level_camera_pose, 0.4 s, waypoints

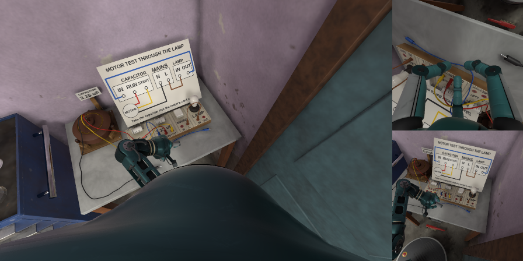R -121 745 331, 19 91 38, -95 27 -16, 31, tips 0 -24 152, 21 12 153, -20 12 152. Camera 818, 0 87 49, 100 0 0
R470686333519591538405527484031t500500500i500500500m500500500

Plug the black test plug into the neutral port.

R457692318539581544434558453031
